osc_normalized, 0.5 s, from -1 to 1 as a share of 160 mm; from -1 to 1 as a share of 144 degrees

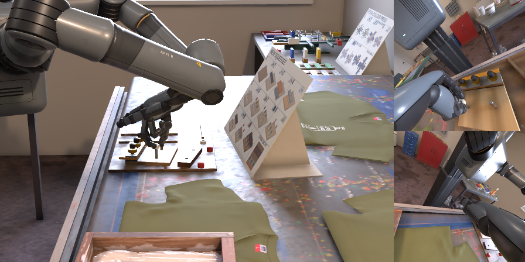R 321 -350 191, -2 4 -100, -51 86 5, 28, tips 58 103 74, 33 143 96, 6 153 101, -22 145 97. L 426 -8 66, -3 -1 -100, 100 1 -3, 8, tips 17 -33 124, 25 -58 125, 6 -58 124, -14 -43 57. Base. Camera -84 -1615 657, 35 88 -32, 93 -37 0

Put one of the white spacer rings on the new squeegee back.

[0.000, 0.000, 0.000, 0.000, 0.000, 0.000, 0.40, 0.000, 0.000, 0.000, 0.000, 0.000, 0.000, 0.000, 0.000, 0.000, 0.000, 0.000, 0.000, -0.002, 0.004, -0.074, 0.000, 0.000, 0.000, 1.00, 0.000, 0.000, 0.000, 0.000, 0.000, 0.000, 0.000, 0.000, 0.000, 0.000, 0.000, 0.000, 0.000, 0.000, 0.000]
